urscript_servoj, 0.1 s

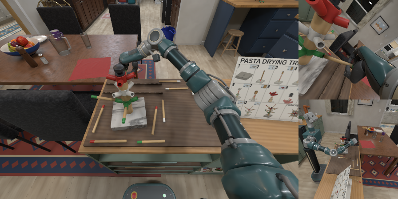R joints 74 12 -56 62 107 -76 -60, 598 121 172, -2 32 -95, -19 93 32, 1, tips 18 34 106, 19 56 108, 7 45 65, -10 43 57, -22 41 52. Torso joints 618. Base. Head 0 50. Camera 132 -2 534, 64 0 -77, 0 -100 0
servoj([1.2921, 0.2116, -0.9734, 1.0802, 1.8677, -1.3337, -1.0500])
rq_move(252)
set_thumb([0.018, 0.034, 0.106])
set_index([0.019, 0.056, 0.108])
set_middle([0.007, 0.045, 0.065])
set_ring([-0.010, 0.043, 0.057])
set_little([-0.022, 0.041, 0.052])
set_torso([0.618])
set_base([0.000, 0.000, 0.0000])
set_head([-0.0005, 0.8727])

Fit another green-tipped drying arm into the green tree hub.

servoj([1.2759, 0.2267, -0.9739, 1.1203, 1.8617, -1.3232, -1.0326])
rq_move(254)
set_thumb([0.018, 0.038, 0.104])
set_index([0.020, 0.052, 0.106])
set_ring([-0.010, 0.044, 0.056])
set_base([0.000, 0.000, -0.0001])
set_head([-0.0033, 0.8722])
